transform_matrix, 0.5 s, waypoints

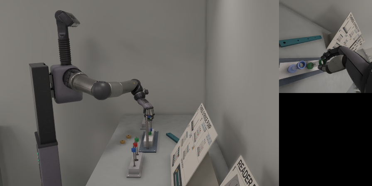R 409 -353 135, 0 1 -100, 25 -97 -1, 17, tips 12 25 105, 21 54 105, 5 54 106, -9 36 47. Base. Camera -221 -1710 604, 39 90 -21, 91 -40 -4
matrix: 0.968 0.252 0.004 0.409 0.252 -0.968 0.010 -0.353 0.006 -0.009 -1.000 0.135; gripper: 0.017; thumb: 0.012 0.025 0.105; index: 0.021 0.054 0.105; middle: 0.005 0.054 0.106; ring: -0.009 0.036 0.047
base: 0.000 0.000 0.000

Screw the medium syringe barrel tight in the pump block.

matrix: 0.988 0.153 -0.001 0.409 0.153 -0.988 0.001 -0.354 -0.001 -0.001 -1.000 0.134; gripper: 0.025; thumb: 0.011 0.021 0.105; index: 0.021 0.057 0.105; middle: 0.005 0.058 0.106; ring: -0.009 0.035 0.049
